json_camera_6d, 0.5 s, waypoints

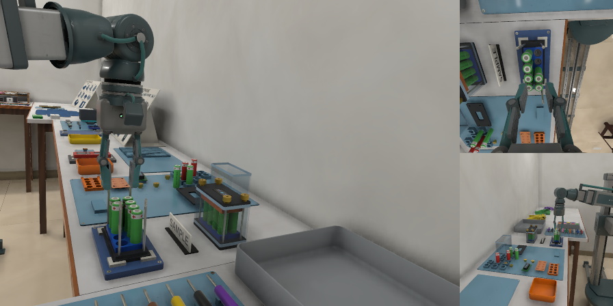R -186 44 539, -9 98 19, -86 2 -51, 32. Base. Camera 1086, 9 -98 -19
{"arm": {"position": [-0.186, 0.044, 0.539], "rotation": [0.498, 0.208, -0.842, -0.863, 0.020, -0.506], "gripper": 0.032}, "base": [0.000, 0.000, 0.000]}

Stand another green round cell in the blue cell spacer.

{"arm": {"position": [-0.169, 0.012, 0.657], "rotation": [0.681, 0.202, -0.704, -0.727, 0.065, -0.684], "gripper": 0.032}, "base": [0.000, 0.000, 0.000]}
